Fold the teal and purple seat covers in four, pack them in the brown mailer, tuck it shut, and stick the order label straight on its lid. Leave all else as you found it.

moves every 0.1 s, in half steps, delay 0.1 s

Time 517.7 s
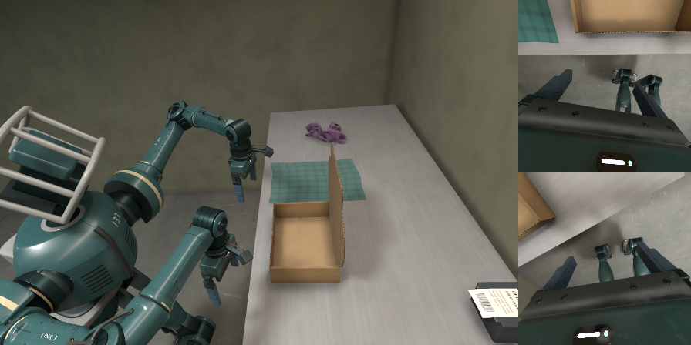C534 R459674382500600500469500405110e423630317 L472659461499600499468499405110e419610513

hold
R500496500 L500496500
R500484500e500484500 L500484500e500484500
R500468500e500468500 L500468500e500468500
R500456500e500458500 L500456500e500458500
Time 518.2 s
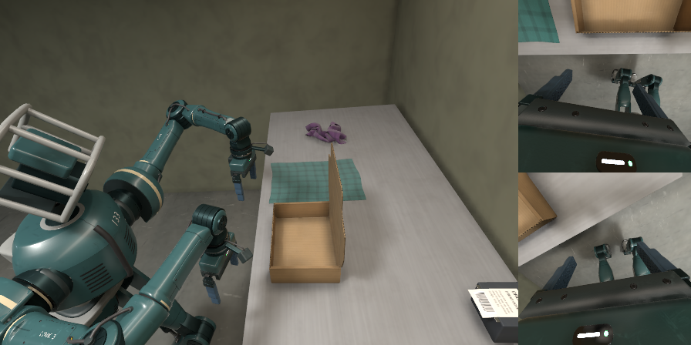C534 R459671382500600500469500405110e423629317 L473656461499600499468499405110e419608513

R500450500e499454503 L500450500e499454498
R500452500e500454500 L500452500e499454498
R500456500e500458500 L500456500e500456500
R500458500e500458500 L500458500e500458500
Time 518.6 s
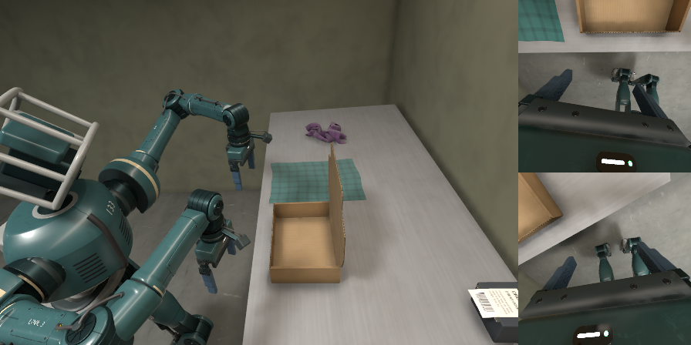C534 R459660382500600500469500405110e423619317 L472646461500600499468499405110e419598513

R500458500e500458500 L500458500e500458500
R500462500e500460500 L500460500e500460500
R500460500e500460500 L500460500e500460500
R500464500e500462500 L500464500e500462500
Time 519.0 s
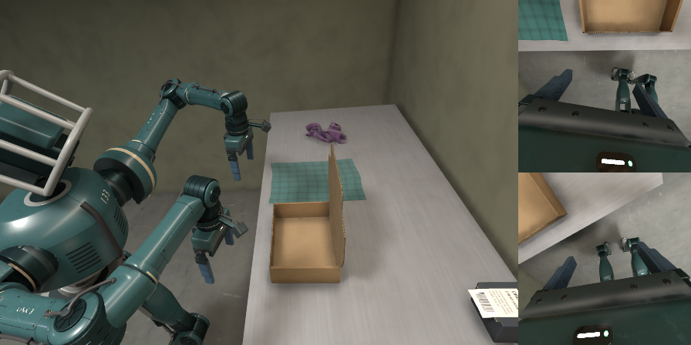C534 R459651382500600500469500405110e423610317 L473637461500600499468499405110e419589513

R500472500e501466497 L500472500e501466502
R500486500e501480497 L500486500e502480504
hold
hold
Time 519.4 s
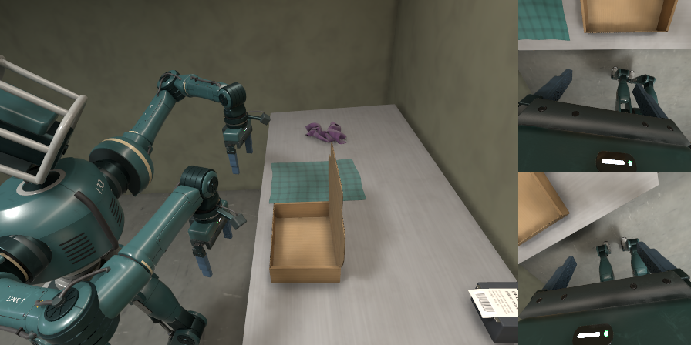C534 R459646382500600500469500405110e423603317 L472632461499600499468499405110e419582513

hold
hold
hold
L500500500
R500500504503500501500
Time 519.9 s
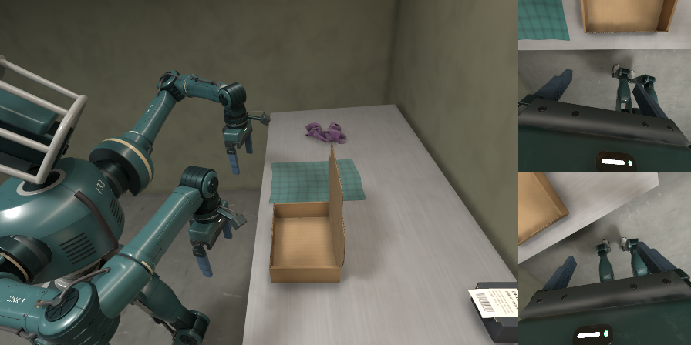C534 R459646382500600500469500405110e423603317 L473632461499600499468499405110e419582513

R499502512506502499500
R499502516511504500500e498498496
R497502521513504500500e498498495
R496502530519504502500e497500493
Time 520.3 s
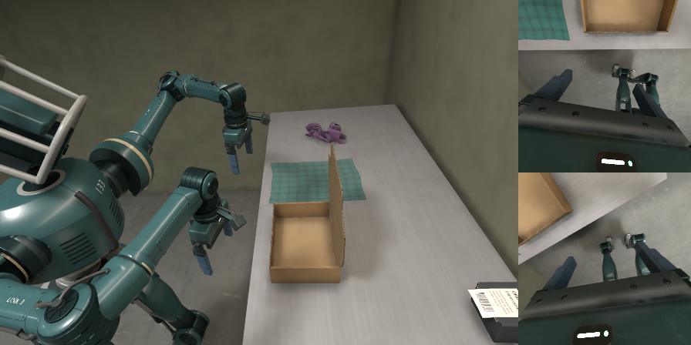C534 R459647385500600506467506406110e423603316 L472632461499600499468499405110e419583513

R497500537523506503500e497500493
R496496539525508502500e499506492
R494494545529510502500e497506488
R495492551535512504500e497506488
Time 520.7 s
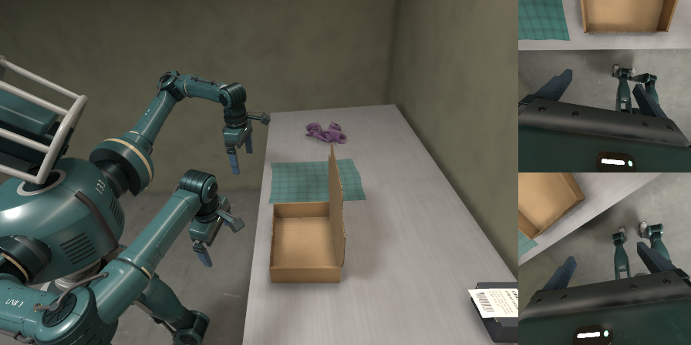C534 R458646393499597524462521410110e422603315 L473632461500600499468499405110e419583513

R495486553538514507500e496506486
R495480557541518508500e493500484
R496474559542520510500e493502485
R498464558545522512500e496510486
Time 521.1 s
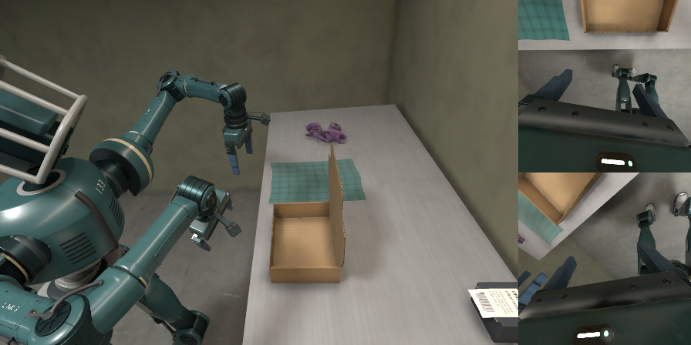C534 R457643405499586550450543425110e421604312 L472632461499600499468499405110e419583513

R503454556549524515500e495510485
R507448549551526516500e492504482
R512442545552528518500e491506480
R517434538553532520500e491508480
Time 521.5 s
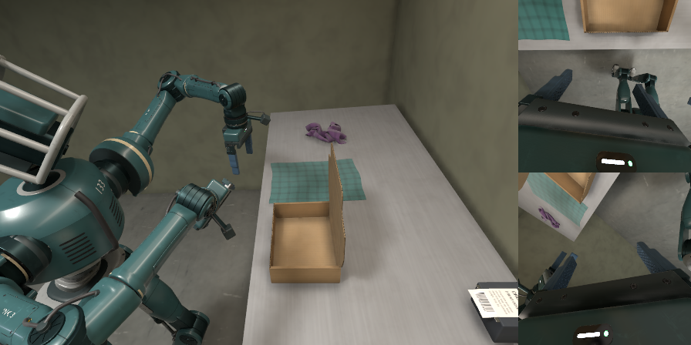C534 R457633417502562578432558455110e420605309 L472632461499600499468499405110e419583513

R524432529554534522500e491510480
R533428516555536525500e492512482
R543424502557538529500e487506477
R549424487558540531500e488506479
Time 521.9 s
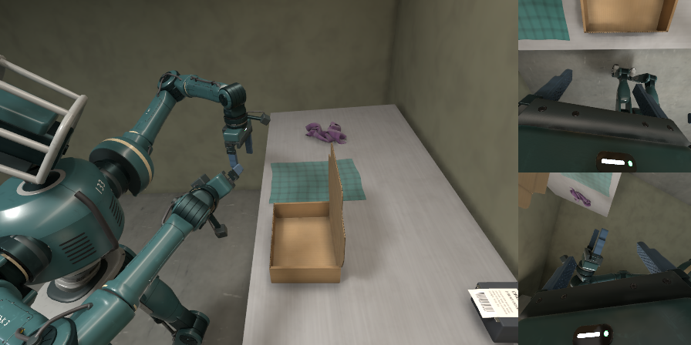C534 R464617422517528595415553500110e418607305 L472632461499600499468499405110e419583513

R557426470561542534500e487510477
R564430453564546539500
R571442435565548545500
R574452416567548551500e485514476
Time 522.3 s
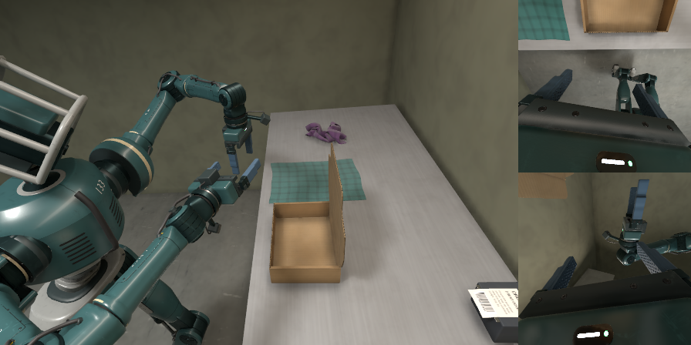C534 R477602414546494589413516546110e416608300 L472632461500600499468499405110e419583513

R576470397570550558500e486514478
R572492384571552564500
R563520377570550567500
R548544379566548569500
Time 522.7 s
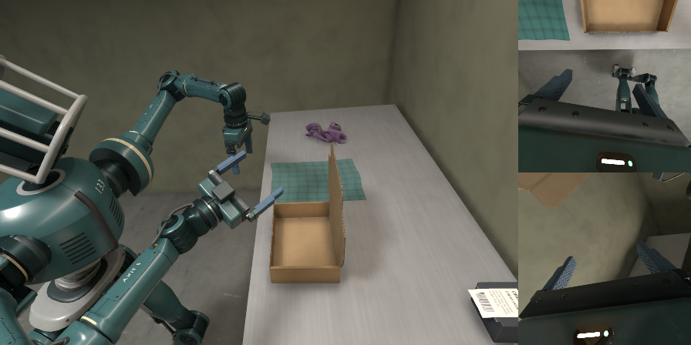C534 R493597391581485557444450566110e412611295 L472632461499600499468499405110e419582513

R532562391559546568500
R512576400555544567500e485516482 Le500502500
R494588410550542567500
R477594420545540565500
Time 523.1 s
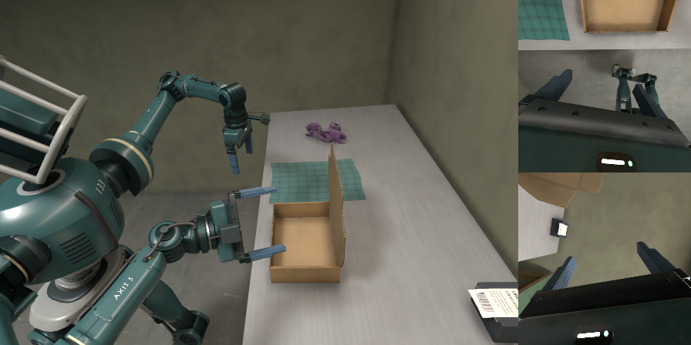C534 R498612368596514525502409542110e408614290 L472632461500600499468499405110e419583513

R460594432538538564500
R446592443533536562500
R435588453528534562500
R425580461525530559500
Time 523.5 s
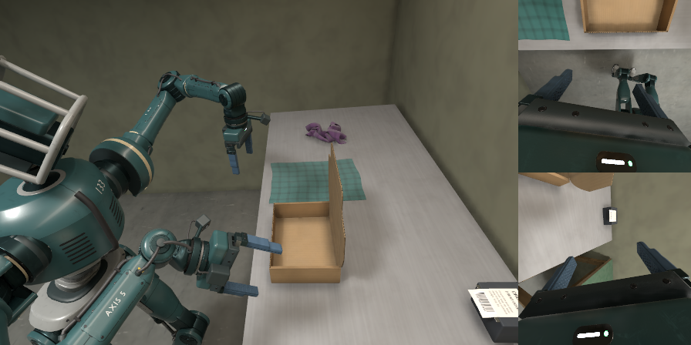C534 R488633353584554508553416509110e404617286 L472632461499600499468499405110e419583513

R417570467519528557500
R412560472514524555500
R411550479512520551500e486510489
R413540482508518547500e490512493
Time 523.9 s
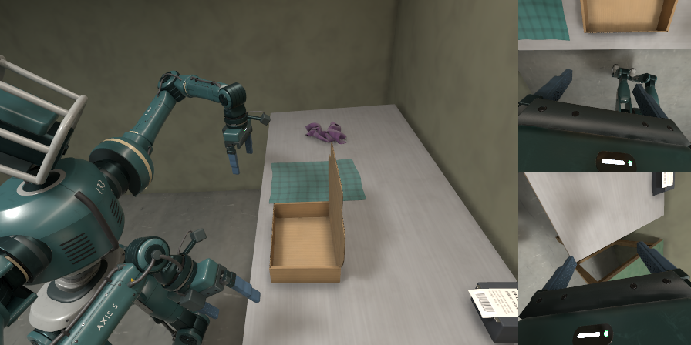C534 R470647346555583503583446485110e401618283 L472632461499600499468499405110e419583513

R416530483505516544500e490508492
R423522485503512540500e490504492
R430514486503510536500e490504493
R435510488501508532500e494508496
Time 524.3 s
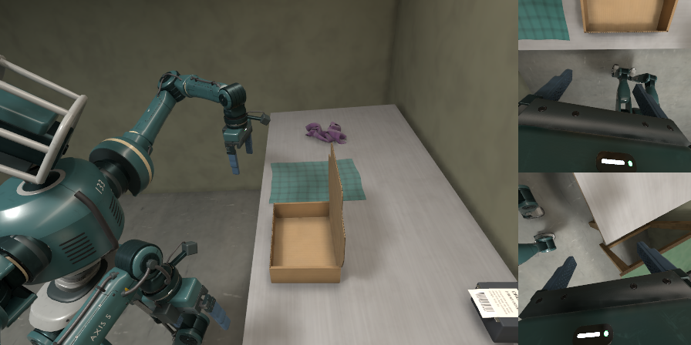C534 R452654342526597501593475473110e398620281 L472632461499600499468499405110e419583513

R443506491499506527500
R452502491500504524500
R462500493500502520500
R471502494500502513500
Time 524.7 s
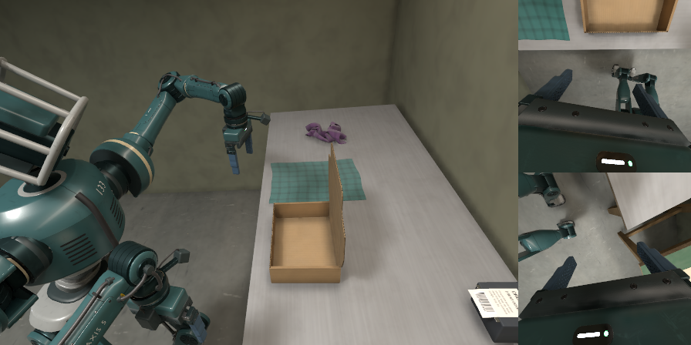C534 R439655340505600501595496469110e396621279 L472632461500600499468499405110e419583513

R479500497498502510500
R488500497499502507500
hold
R500500500
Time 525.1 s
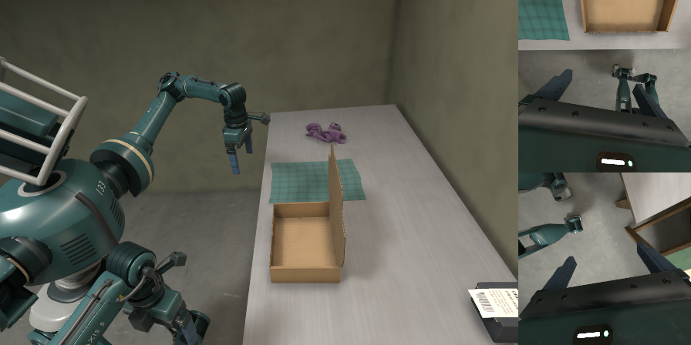C534 R436655339500600500595500468110e395621279 L472632461500600499468499405110e419583513

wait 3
L501500502
L499502507498500501500
L497506512e492506510
L497510517496500500500e490514516
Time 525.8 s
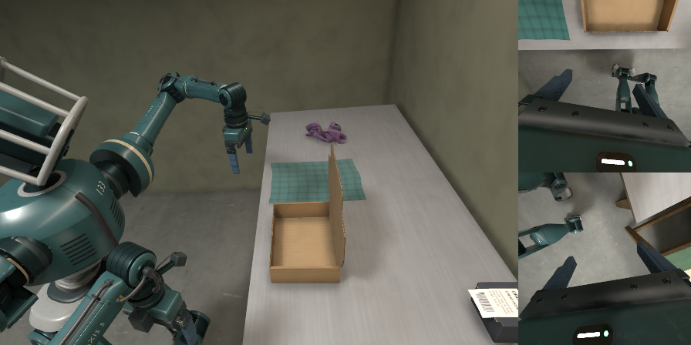C534 R436654339500600500595500468110e395621279 L472632462499600499468498405110e418584514

L497514521494500501500e488526521
L494520525492500501500e486536522
L491526524490502502500e485546525
L491530519488506503500e487552524
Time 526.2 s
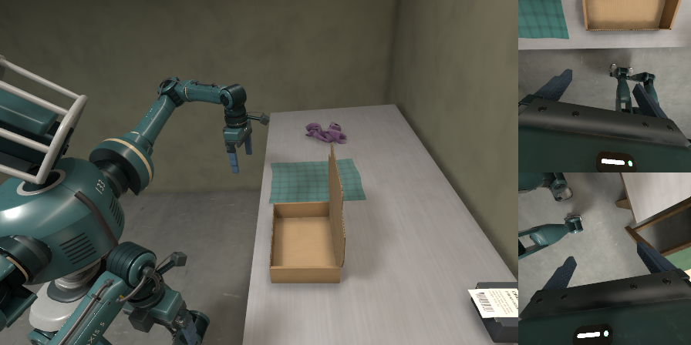C534 R436655339500600500595500468110e395621279 L471636467499600493468493405110e416589518

L491536513486508504500e492560521
L491542504485512505500e496568520
L490548492483516506500e502574514
Re501508502 L492550477483520506500e511576506
